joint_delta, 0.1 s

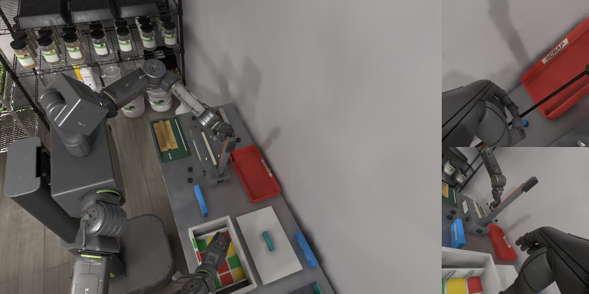R joints 119 119 -122 125 124 -46 -56, 366 -340 1041, 31 33 -89, 61 65 45, 81, tips 13 -11 103, 18 89 104, 3 89 105, -11 90 102, -24 88 86. L joints 96 35 -114 95 55 -56 79, 602 137 958, -1 0 -100, -100 -4 1, 0, tips 15 -33 90, 16 -45 91, 5 -37 56, -8 -35 50, -18 -34 45. Torso joints 763. Base. Camera 232 -575 1978, 26 54 -80, 93 -35 7

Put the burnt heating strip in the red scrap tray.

R500500500499501499499500t500500500i500500500m500500500r500500500l500500500 L468419519346558570378500t500498499i500502499m500500499r500500500l500500500 B500500500
